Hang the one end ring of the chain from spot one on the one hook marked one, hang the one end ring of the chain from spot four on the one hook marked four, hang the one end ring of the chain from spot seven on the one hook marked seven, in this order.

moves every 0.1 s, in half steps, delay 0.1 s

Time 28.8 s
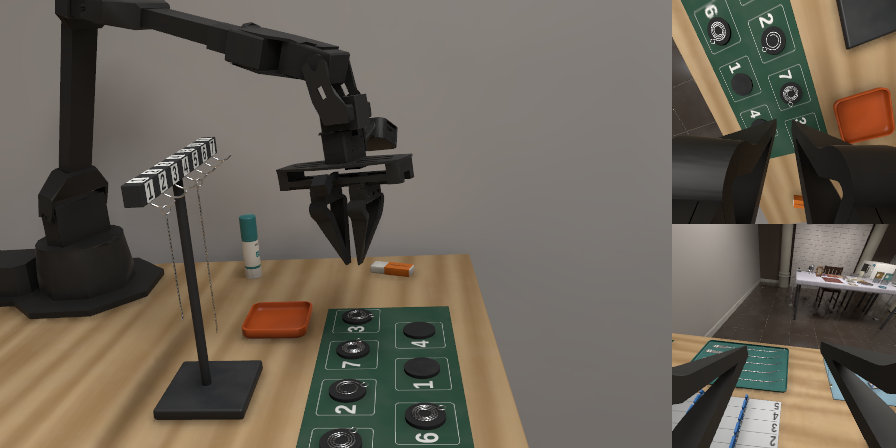C518 R448513235595530497500489401066 L505573417507599492414510551014

L507584502505492512500
L503568503502494509500
L501546501501496504500
L501528501
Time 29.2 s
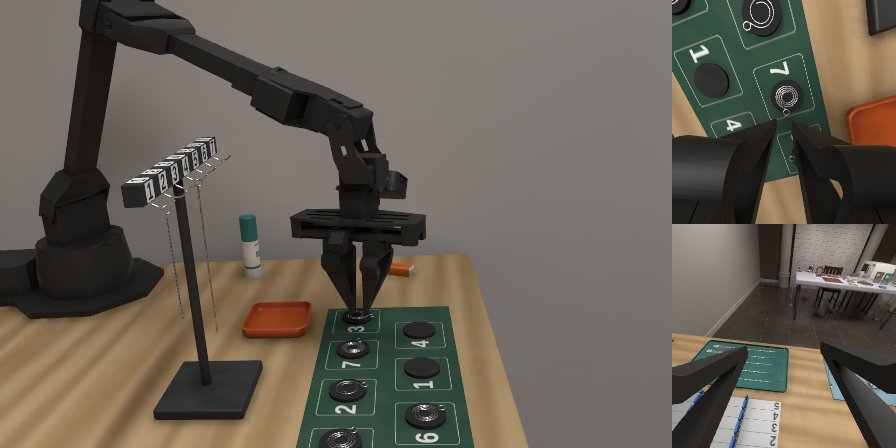C518 R448513235595530497500489401066 L505585417501600495412503548014

L501514501
hold
hold
hold
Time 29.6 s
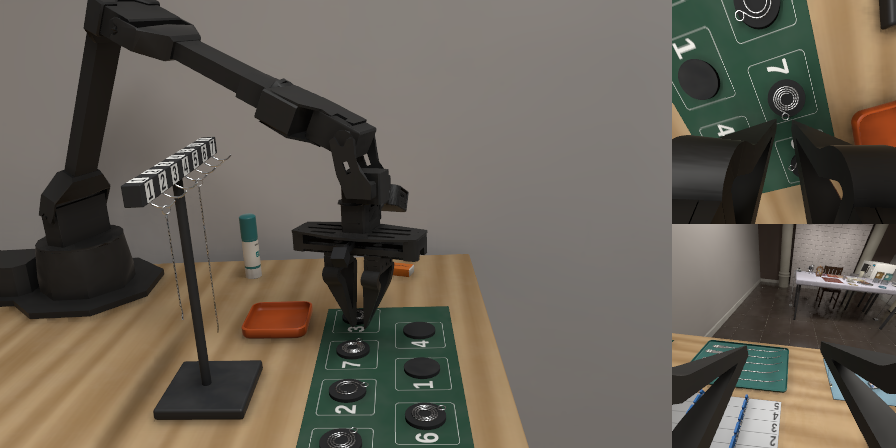C518 R448513235595530497500489401066 L505588417500600495412502548014

hold
hold
hold
L503500500500500500500
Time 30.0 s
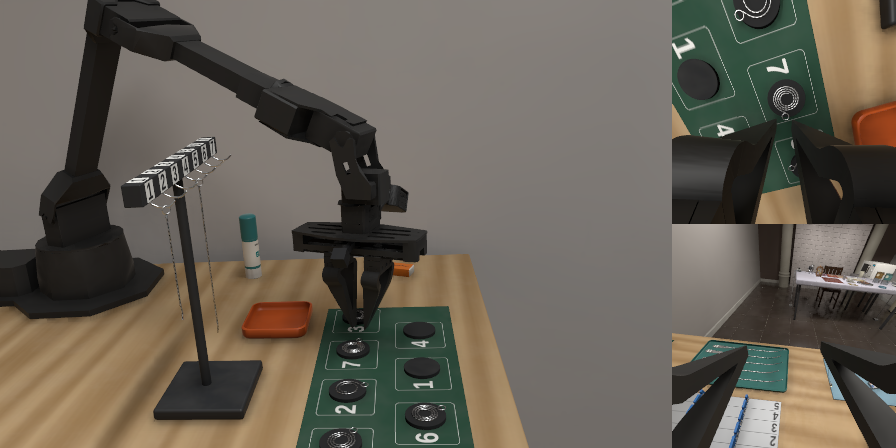C518 R448513235595530497500489401066 L505588417500600495412502548014

L501504501
L501508501
L503510503499502499500
L503510503
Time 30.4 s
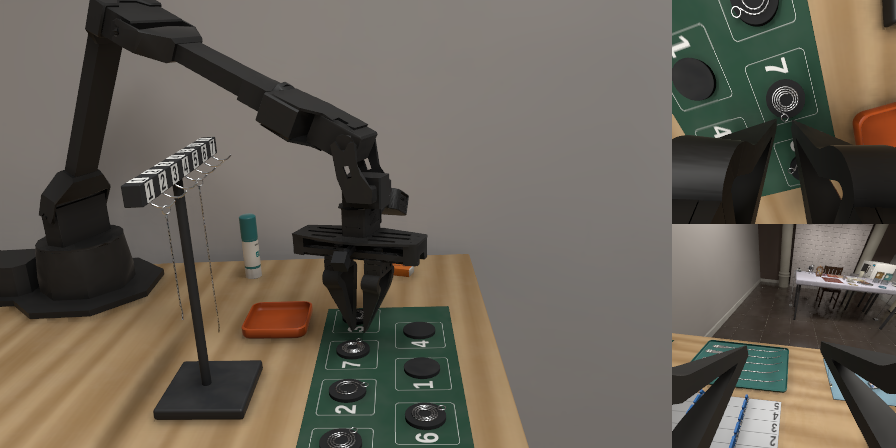C518 R448513235595530497500489401066 L505589417499600496412502548014

hold
L501502501
hold
hold
